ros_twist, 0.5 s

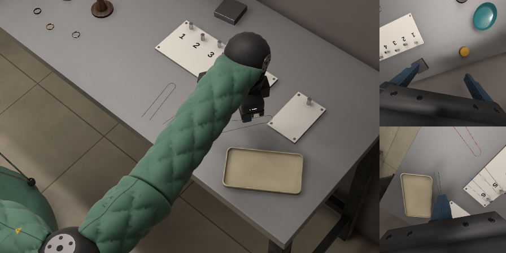R 853 -290 909, 0 0 -100, 7 100 0, 0. L 846 186 1006, 0 0 -100, 0 100 0, 110. Camera 616 -1020 2054, 8 54 -84, 97 -25 -6

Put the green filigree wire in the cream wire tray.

right_twist: {linear: {x: 0.010, y: -0.188, z: -0.041}, angular: {x: 0.01, y: 0.00, z: -0.61}}
right_gripper: {position: 0.003}
left_twist: {linear: {x: 0.000, y: -0.001, z: 0.000}, angular: {x: 0.00, y: 0.00, z: 0.00}}
left_gripper: {position: 0.110}
